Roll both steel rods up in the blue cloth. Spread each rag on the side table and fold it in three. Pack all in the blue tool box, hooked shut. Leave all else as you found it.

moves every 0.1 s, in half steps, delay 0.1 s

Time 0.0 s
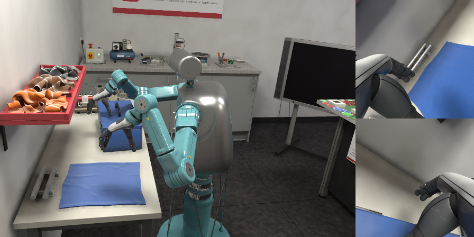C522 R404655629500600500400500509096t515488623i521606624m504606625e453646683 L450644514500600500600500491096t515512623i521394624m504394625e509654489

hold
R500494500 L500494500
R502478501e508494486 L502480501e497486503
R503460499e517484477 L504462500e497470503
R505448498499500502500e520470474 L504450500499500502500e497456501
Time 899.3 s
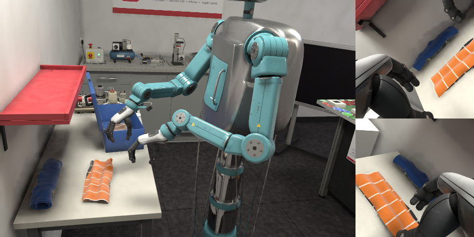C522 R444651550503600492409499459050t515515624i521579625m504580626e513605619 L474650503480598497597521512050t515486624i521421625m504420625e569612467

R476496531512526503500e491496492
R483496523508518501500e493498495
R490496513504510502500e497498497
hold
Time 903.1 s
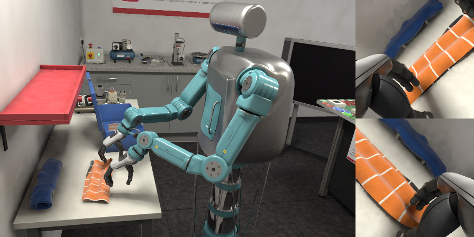C522 R434681556504600502403504476050t515515624i521579625m504580626e509635611 L450681510500600500599500513050t515486624i521421625m504420625e539639479

R486518498501500494500e482488492 L446520504502500490500
R487524499e487490485 L457530503501500492500
R493530497501500498500e495496487 L475536502
R496532498 L491534500
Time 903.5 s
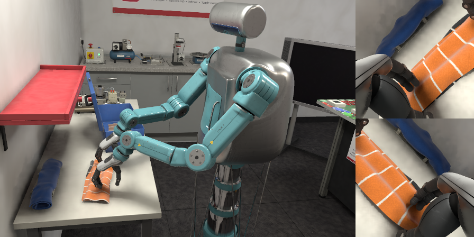C522 R431685555508600502403508476050t515515624i521579625m504580626e505632609 L439685511509600501599491514050t515486624i521421625m504420625e525631482

R500528500 L500528500
R500520500 L500520500
L500512500
hold
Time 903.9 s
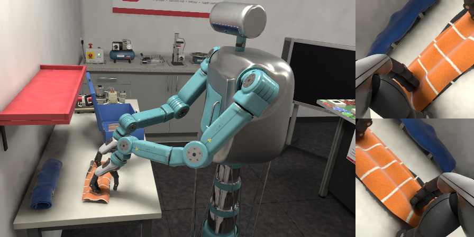C522 R431690555508600503403508476050t515515624i521579625m504579625e505632608 L438690511508600501599492514050t515486624i521421625m504421625e524631485

L502508501501500498500
hold
Lm500499501
R502506501i501501500 L504508500
R506506501 L506508501
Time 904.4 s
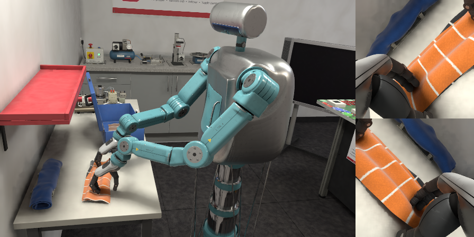C522 R431690555507600502403507476049t515515624i521579625m504579625e505632608 L438690511508600501599492514049t515486624i521421625m504421625e524631485

R512506503 L513508501
R517506505 L518508504i501499500m501499501
R524508506 L526508505
R530508507 L535510505
